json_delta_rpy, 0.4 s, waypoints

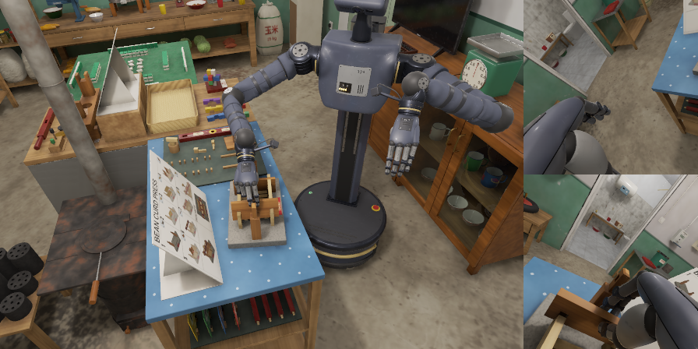R 678 -196 133, 30 20 -93, 87 34 35, 8, tips 15 34 125, 25 55 126, 6 57 125, -10 43 56, -22 42 51. L 520 200 297, 0 0 -100, -100 0 0, 96, tips 15 12 123, 21 -106 124, 4 -106 125, -13 -107 122, -28 -104 102. Base. Camera 1402 176 957, -68 -32 -65, -38 92 -5

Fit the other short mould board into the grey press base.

{"right": {"position": {"x": -4.2, "y": -0.4, "z": -2.8}, "rotation": {"roll": 0.5, "pitch": 0.0, "yaw": 0.0}, "grip": 0.00, "thumb": {"thumb_x": 2.6, "thumb_y": 14.3, "thumb_z": -4.2}, "index": {"index_x": -2.3, "index_y": -8.5, "index_z": -3.0}, "middle": {"middle_x": 0.4, "middle_y": -5.5, "middle_z": -2.3}, "ring": {"ring_x": 0.2, "ring_y": -0.1, "ring_z": 0.1}, "little": {"little_x": 0.7, "little_y": -0.8, "little_z": 0.7}}, "left": {"position": {"x": -0.1, "y": 0.1, "z": 0.0}}}
